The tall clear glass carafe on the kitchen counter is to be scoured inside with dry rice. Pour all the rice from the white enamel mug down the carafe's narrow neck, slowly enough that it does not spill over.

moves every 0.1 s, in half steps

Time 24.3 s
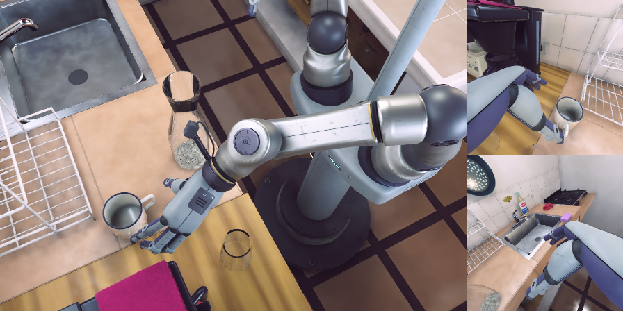C562 R504664440454569444428507569106t516488636i528615637m506616638r482616634 L470686321441578520533501594106t516512636i528385637m505384638r482384634

L567456494
L557468498
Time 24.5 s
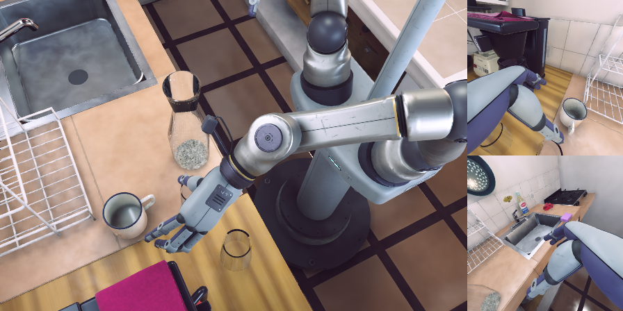C562 R504664440454569444428507569106t516488636i528615637m505616638r482616634 L477681321442579520533501594106t516512636i528385637m506384638r482384634

L540480500
L524490500
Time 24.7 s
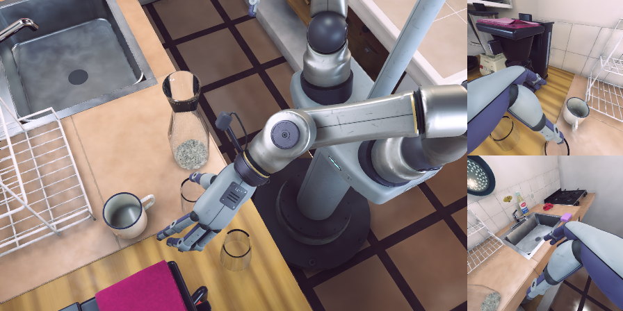C562 R504664440454569444428507569106t516488636i528615637m505616638r482616634 L481679320441579520533501594106t516512636i528385637m506384638r482384634

hold
L501498501
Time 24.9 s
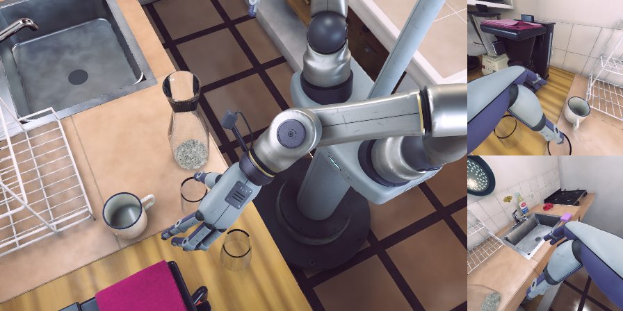C562 R504664440454569444428507569106t516488636i528615637m505616638r482616634 L483678320442579520533500594106t516512636i528385637m505384638r482384634

hold
hold
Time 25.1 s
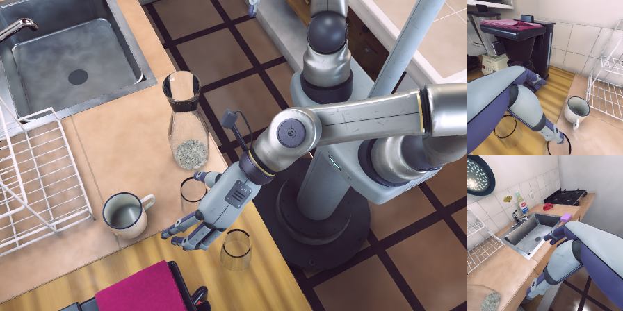C562 R504664440454569444428507569106t516488636i528615637m505616638r482616634 L483678321442579520533500594106t516512636i528385637m505384638r482384634

hold
hold
